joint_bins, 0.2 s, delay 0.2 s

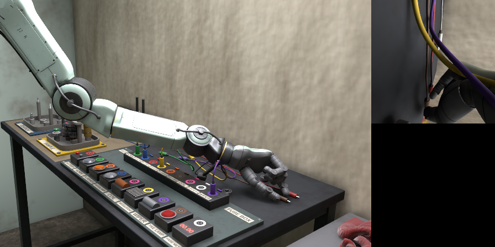R joints 65 25 52 -53 -13 -10, 334 -709 20, -37 -78 -50, 88 -47 9, 9, tips 20 36 148, 21 76 150, 8 52 90, -13 48 79. Torso joints 753. Base. Camera -654 -830 476, 89 36 -27, 38 -93 2

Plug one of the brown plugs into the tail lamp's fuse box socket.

128 128 128 128 128 128 21 128 128 128 128 128 128 128 128 128 128 128 128 128 128 128 128
